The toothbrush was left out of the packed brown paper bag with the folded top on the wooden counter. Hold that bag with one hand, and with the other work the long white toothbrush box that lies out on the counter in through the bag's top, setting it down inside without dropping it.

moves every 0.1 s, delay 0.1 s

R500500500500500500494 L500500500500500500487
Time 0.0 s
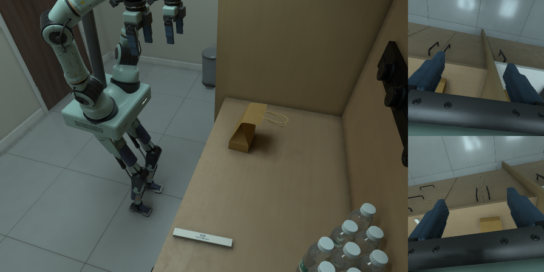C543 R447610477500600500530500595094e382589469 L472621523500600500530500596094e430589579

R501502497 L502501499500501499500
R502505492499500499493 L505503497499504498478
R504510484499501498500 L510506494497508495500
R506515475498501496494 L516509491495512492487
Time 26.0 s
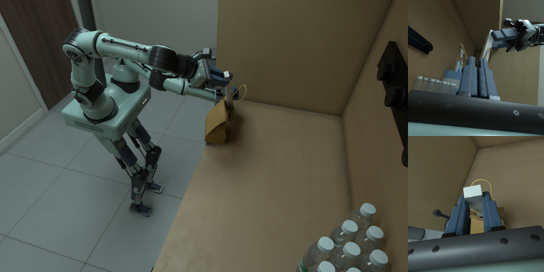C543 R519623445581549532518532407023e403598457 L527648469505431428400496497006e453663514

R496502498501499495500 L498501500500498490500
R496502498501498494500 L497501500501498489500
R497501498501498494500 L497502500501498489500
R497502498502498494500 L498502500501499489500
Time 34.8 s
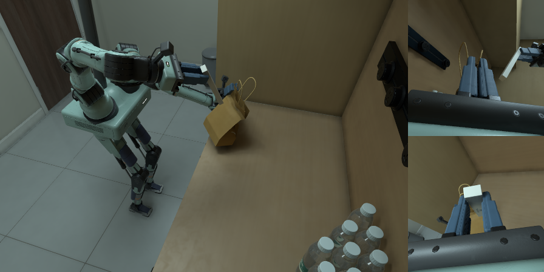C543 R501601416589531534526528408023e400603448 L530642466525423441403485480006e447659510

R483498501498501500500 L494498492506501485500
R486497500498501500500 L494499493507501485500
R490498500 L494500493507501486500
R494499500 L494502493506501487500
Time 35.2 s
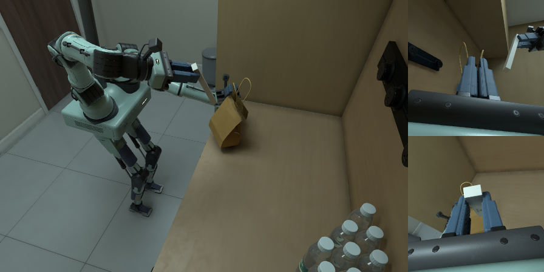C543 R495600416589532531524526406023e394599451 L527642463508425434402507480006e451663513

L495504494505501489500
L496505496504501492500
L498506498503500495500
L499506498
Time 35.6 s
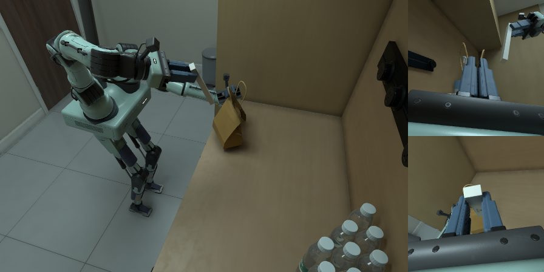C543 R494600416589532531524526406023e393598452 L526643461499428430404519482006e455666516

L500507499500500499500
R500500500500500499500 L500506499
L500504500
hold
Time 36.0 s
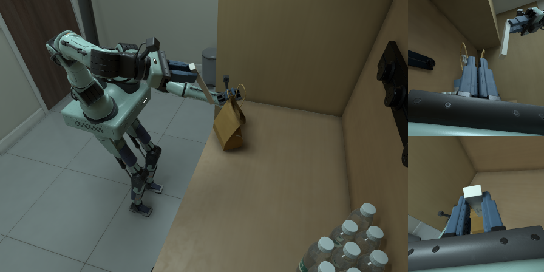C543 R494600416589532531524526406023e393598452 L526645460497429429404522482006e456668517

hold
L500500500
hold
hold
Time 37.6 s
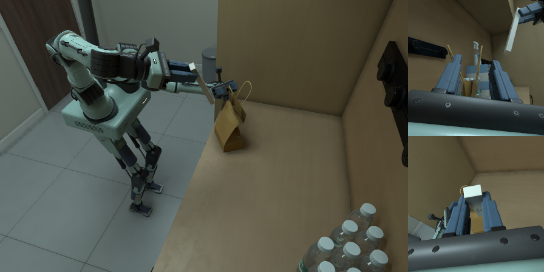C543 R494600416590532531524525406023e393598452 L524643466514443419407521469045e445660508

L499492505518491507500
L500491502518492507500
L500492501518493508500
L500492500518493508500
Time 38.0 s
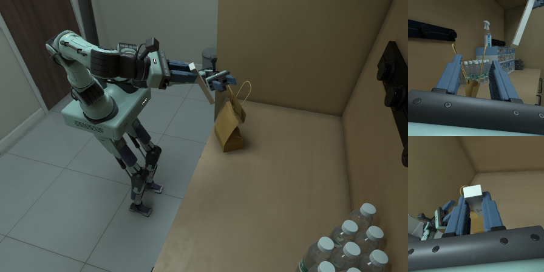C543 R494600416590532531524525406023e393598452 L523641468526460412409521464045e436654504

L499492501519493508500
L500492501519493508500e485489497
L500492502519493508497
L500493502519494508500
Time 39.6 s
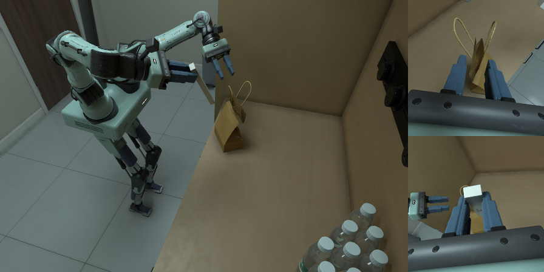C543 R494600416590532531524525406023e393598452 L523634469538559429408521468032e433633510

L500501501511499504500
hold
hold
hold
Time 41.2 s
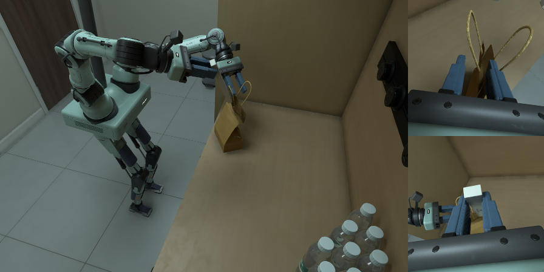C543 R509600422591534523516521404023e398599453 L534647459534555424408504462035e443636514

R516501513498503502500 L505512484
R515501514498504502500 L504511485
R515501514499504502500 L504509487
R515500514499503502500 L504508490
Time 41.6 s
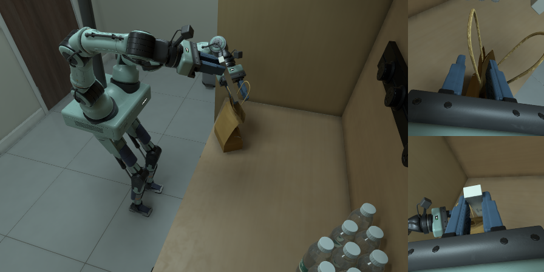C543 R514600425591537519513520403023e401599455 L536651454534554423408504462035e445639514

R514500514499503502500 L503507492500500500493
R511500515499502502500 L500505494
R507501516499502502500 L498503496500500500473
R503501516 L497501498
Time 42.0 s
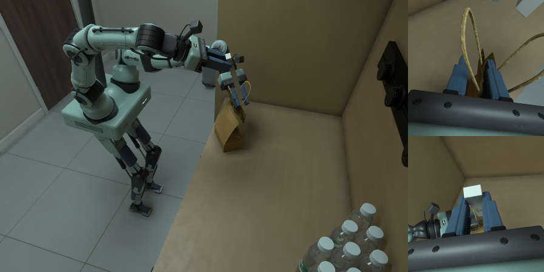C543 R519600431591539515508519402023e403599457 L537653450534554423408504462013e447641514

R500501517499501501500 L497500498
R498501518499500501500
R497501518499500502500
R498501518
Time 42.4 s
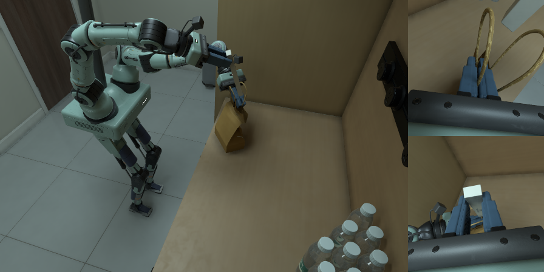C543 R519601437590541514507517402023e401597459 L536653450534554423408504462006e446641513

R498501516
R499501514500500501500
R499500509
R499500506
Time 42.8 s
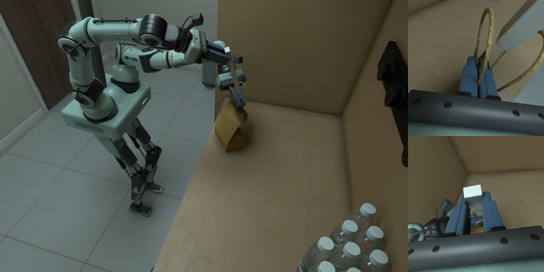C543 R519601443590542513507517402023e399595461 L536653450534554423408504461006e446641513

hold
hold
hold
R499502499499500501500
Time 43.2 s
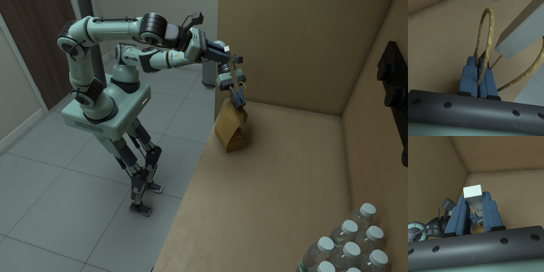C543 R519601444589543514507517402023e398594462 L536653450534554423408504461006e446641513

R497504499
R493507499499499501500
R490510500499499502500
R489514500498498503500
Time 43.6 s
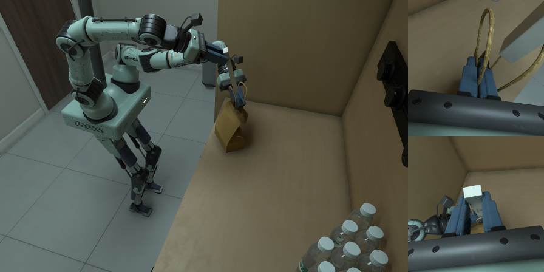C543 R517603443589544514507516402023e397594462 L536653450534554423408504461006e446641513

R490517500498497504500
R492521500498496504500
R494523500498495505500
R495525500498495506500
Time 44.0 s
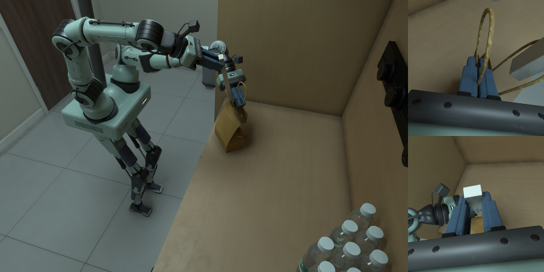C543 R514609443586548516510514402023e395594462 L536653450534554423408504461006e446641513

R495526500498495506500
R496528501498495507500
R497529502497494507500
R500530502497494508500
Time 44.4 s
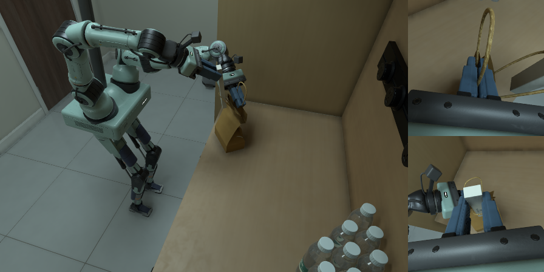C543 R512618444581555519515513402023e395594461 L536653450534554423408504461006e446641513

R501530502497494508500
R502530503497494509500
R502529503497494509500
R502528502497494508500
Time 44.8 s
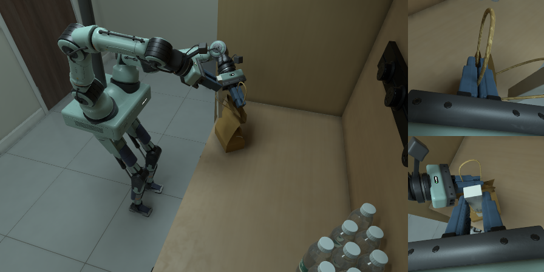C543 R513628444574563523521511403023e399596460 L536653450534554423408504461006e446641513

R501526501498495507500
R501524500498496506500e510507493
R500521500498496506500
R500516500499497505500
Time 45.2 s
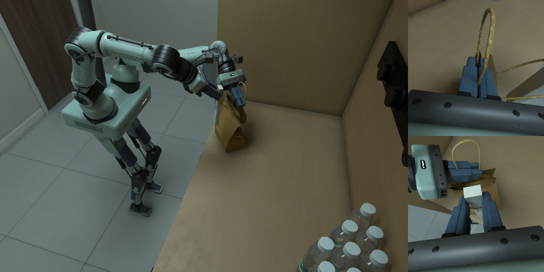C543 R513637445567570525526510404023e404598458 L536653450534554423408504461006e446641513

R500511500
R500506501500499502500
hold
hold
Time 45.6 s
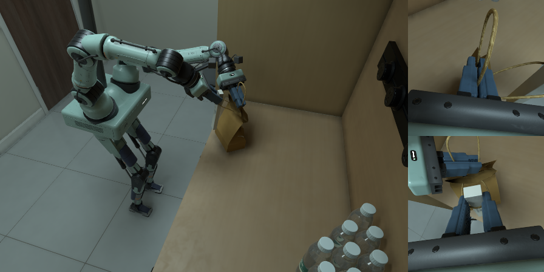C543 R513641445563573527528511405023e406600457 L536653450534554423408504461006e446641513

hold
hold
R498500499
R496501498
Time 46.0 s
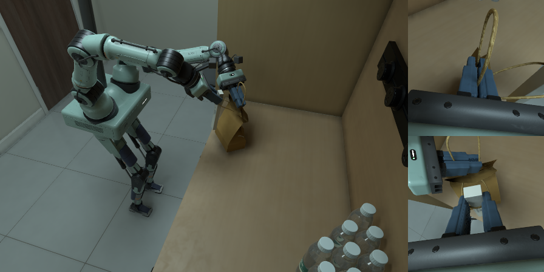C543 R513641445563573527528511405023e406600457 L536653450534554423408504461006e446641513

R494501498
R493502498
R493502498
R493501498
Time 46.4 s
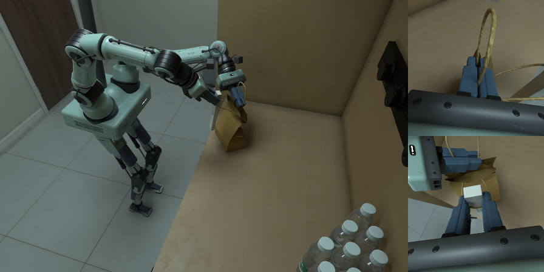C543 R511642444563573527528511405023e405599457 L536653450534554423408504462006e446641513

R494501498
R494501498
R493502497
R493502497
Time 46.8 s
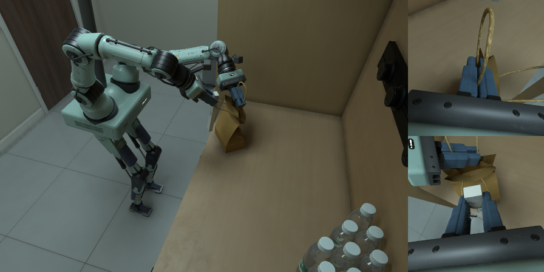C543 R509642444563573527528511405023e403598457 L536653450534554423408504462006e446641513

R493501498
R493501498
R493501498
R493502498
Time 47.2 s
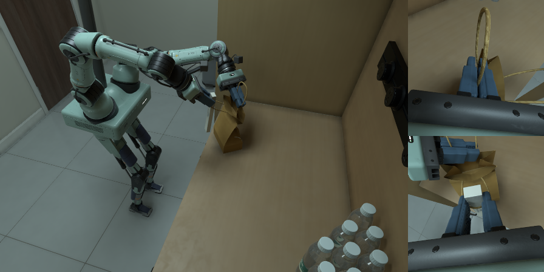C543 R506643443563573527528511405023e401598457 L536653450534554423408504462006e446641513

R493501497
R493501497
R493501497
R493502498
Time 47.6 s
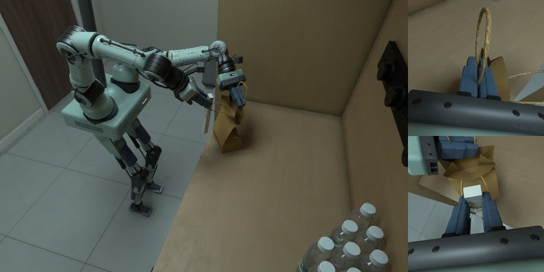C543 R504643442563573527528511405023e399597457 L536653450534554423408504462006e446641513

R493502498
R493502498
R493501498
R493501498
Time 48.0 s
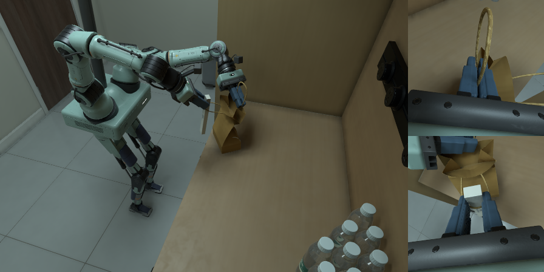C543 R502644441563573527528511405023e397596457 L536653450534554423408504462006e446641513

R493501497
R494501498
hold
hold
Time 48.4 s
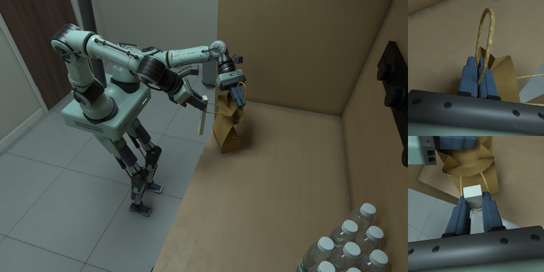C543 R500644441563573527528511405023e395596458 L536653450534554423408504462006e446641513

hold
hold
R498502499 L501501501
R496503498 L502502501
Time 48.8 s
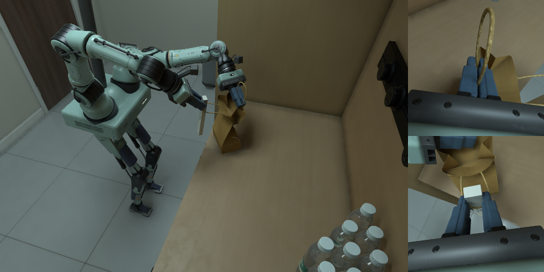C543 R499644441563573527528511405023e395595458 L536653450534554423408504462006e446641513

R494504498 L503503502
R494504498 L504503501
R494505499 L504503501
R495505498 L503503501
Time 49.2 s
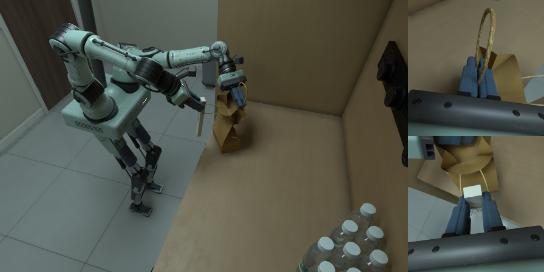C543 R498646440563573527528511405023e394595458 L537654450534554423408504462006e446641514

R494504498 L503503502
R494504498 L503503502
R494504498 L504503501
R494504498 L504502501
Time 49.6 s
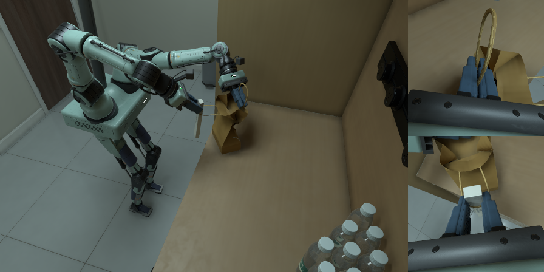C543 R496647440563573527528511405023e393595458 L537655451534554423408504462006e447641514

R494504498 L504502501
R494505498 L503502502
R495505498 L503503501
R495505498 L503503501
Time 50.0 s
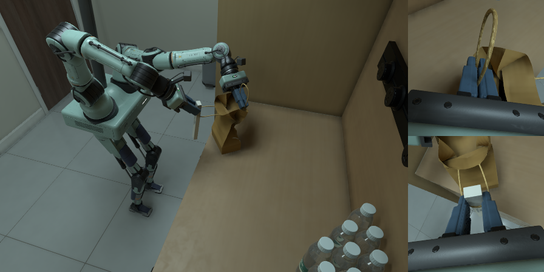C543 R494649439563573527528511405023e392594458 L539656451534554423408504462006e448642515

R494504498 L504503501
R495503498 L503503501
hold
R498501499
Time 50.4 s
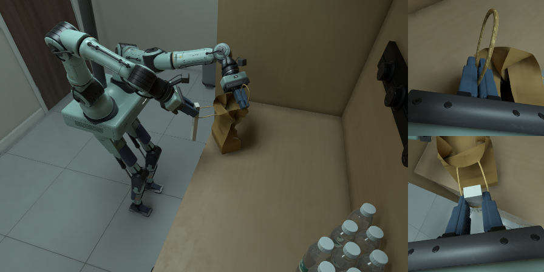C543 R493650439563573527528511405023e391594458 L539657451534554423408504462006e449642515

hold
hold
hold
hold
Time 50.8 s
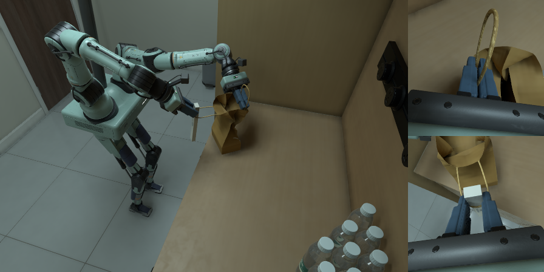C543 R492650438563573527528511405023e391594458 L539657451534554423408504462006e449642515

hold
hold
hold
hold
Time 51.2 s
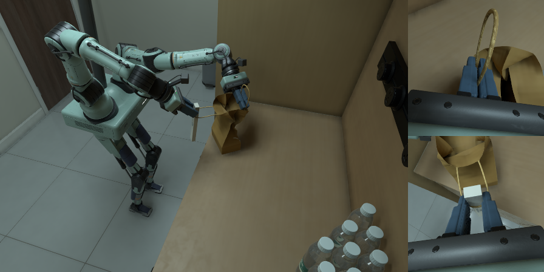C543 R492650438563573527528511405023e391594458 L539657451534554423408504462006e449642515

hold
R499500500 L502500501
R498499500 L504500502
R496498500 L506500503
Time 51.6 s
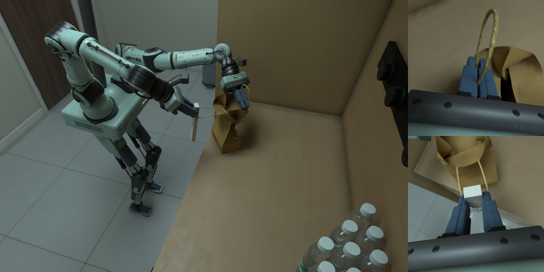C543 R492650438563573527528511405023e391594458 L540657451534554423408504462006e449642515

R495498500 L507500504
R495498499 L507500504
R495498499 L506500504
L506501503
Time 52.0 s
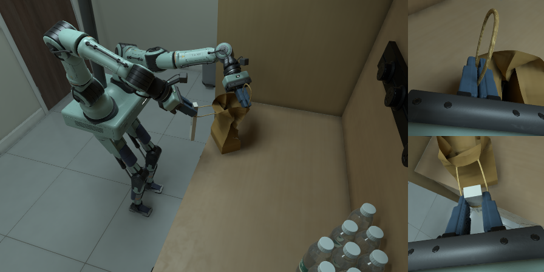C543 R491650439563573527528511405023e390594459 L542657452534554423408503462006e451642517

R497499499
hold
hold
R500499500 L501500501
